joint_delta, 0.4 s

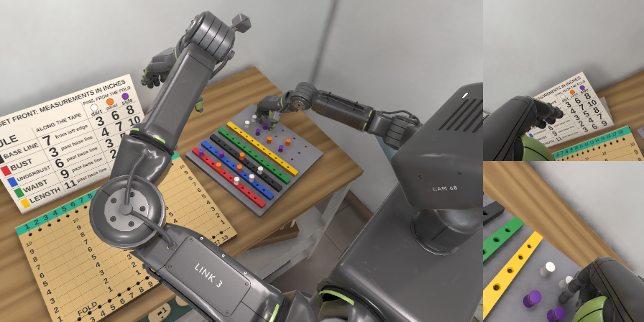R joints 29 45 -32 81 39 -53 20, 561 -364 37, 0 0 -100, 100 -1 0, 14, tips 15 26 124, 15 67 125, 6 44 74, -10 40 66, -21 39 60. L joints 106 14 -79 82 -111 93 -115, 556 3 430, 0 0 -100, -100 0 0, 96, tips 15 12 123, 21 -106 124, 4 -106 125, -13 -107 122, -28 -104 102. Torso joints 469. Base. Camera 98 374 988, 35 -48 -81, -74 -67 7

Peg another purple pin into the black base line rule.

R499496499494496505499499t500503500i500498500m500500499r500500500l500500500 B500500500
